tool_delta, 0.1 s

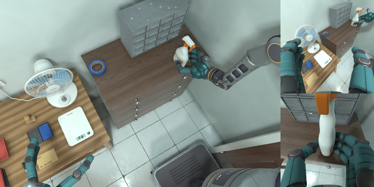R 338 1179 680, -52 53 67, 79 0 61, 54, tips 0 -43 232, 37 42 234, 0 39 235, -37 35 235. L -293 910 56, 16 41 90, 97 12 -22, 202, tips 0 120 232, 37 -117 234, 0 -117 234, -37 -117 234. Camera 2095, 4 94 34, 100 -4 0

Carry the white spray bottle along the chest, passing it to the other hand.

R500499500500500500483t500523494i500489498m500488497r500490497 L500500500500500500500
